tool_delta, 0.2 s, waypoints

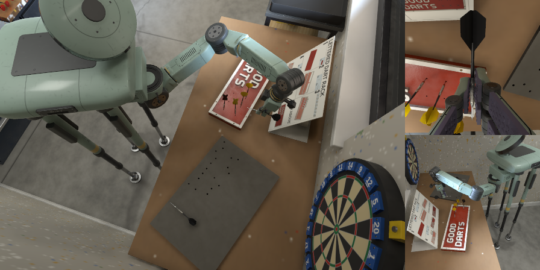R 234 916 472, -17 98 6, -34 0 -94, 5. Base. Camera 1096, -3 93 37, 100 3 0

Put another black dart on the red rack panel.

R479453478506500530495 B500500500
